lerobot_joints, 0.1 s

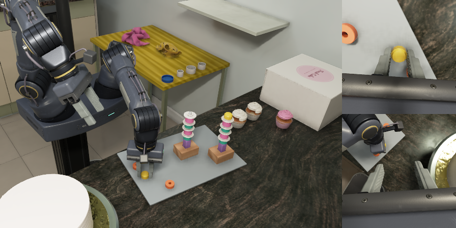R joints -40 23 -58 71 24 74 125, 552 -242 301, 38 29 -88, 61 -79 0, 54. L joints -41 81 -43 35 26 81 153, 599 -103 23, 0 0 -100, -76 -66 0, 27. Torso joints 532. Camera 1161 -596 786, -56 60 -57, 70 71 6
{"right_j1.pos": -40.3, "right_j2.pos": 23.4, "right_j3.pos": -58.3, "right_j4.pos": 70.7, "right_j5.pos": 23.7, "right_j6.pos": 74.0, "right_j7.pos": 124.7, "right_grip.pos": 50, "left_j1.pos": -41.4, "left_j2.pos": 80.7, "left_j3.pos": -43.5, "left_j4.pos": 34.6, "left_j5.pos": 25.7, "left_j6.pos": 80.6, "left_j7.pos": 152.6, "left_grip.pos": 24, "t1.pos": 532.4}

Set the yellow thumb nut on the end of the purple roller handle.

{"right_j1.pos": -40.3, "right_j2.pos": 23.4, "right_j3.pos": -58.3, "right_j4.pos": 70.7, "right_j5.pos": 23.7, "right_j6.pos": 74.0, "right_j7.pos": 124.7, "right_grip.pos": 50, "left_j1.pos": -41.4, "left_j2.pos": 80.6, "left_j3.pos": -43.5, "left_j4.pos": 34.7, "left_j5.pos": 25.7, "left_j6.pos": 80.7, "left_j7.pos": 152.6, "left_grip.pos": 0, "t1.pos": 532.4}
